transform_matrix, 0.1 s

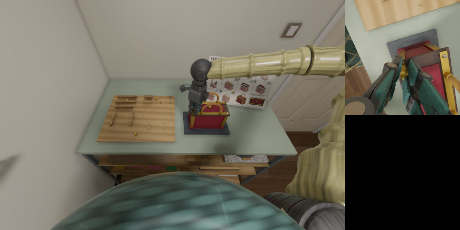R 581 -210 178, 0 0 -100, 73 -68 0, 13. Base. Head -10 51. Camera 125 -14 728, 62 -11 -78, -17 -99 0
matrix: 0.684 0.729 -0.003 0.581 0.729 -0.684 -0.005 -0.210 -0.005 0.001 -1.000 0.178; gripper: 0.013
base: 0.000 0.000 0.000
head: -0.173 0.889

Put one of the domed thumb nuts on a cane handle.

matrix: 0.684 0.729 -0.002 0.582 0.729 -0.684 -0.005 -0.210 -0.005 0.002 -1.000 0.175; gripper: 0.000
